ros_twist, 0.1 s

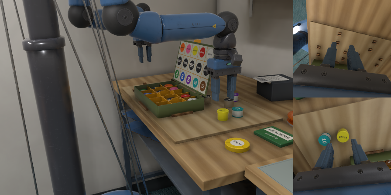R 401 -210 89, -1 0 -100, -100 -2 1, 45. L 310 325 135, 0 0 -100, 100 6 0, 29. Base. Camera -80 -958 376, 27 91 -31, 95 -31 -6

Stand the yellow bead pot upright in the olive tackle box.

right_twist: {linear: {x: 0.003, y: -0.015, z: -0.063}, angular: {x: 0.00, y: 0.00, z: 0.00}}
right_gripper: {position: 0.045}
left_twist: {linear: {x: 0.000, y: 0.000, z: 0.000}, angular: {x: 0.00, y: 0.00, z: 0.00}}
left_gripper: {position: 0.029}
cmd_vel: {linear: {x: 0.000, y: 0.000}, angular: {z: 0.00}}
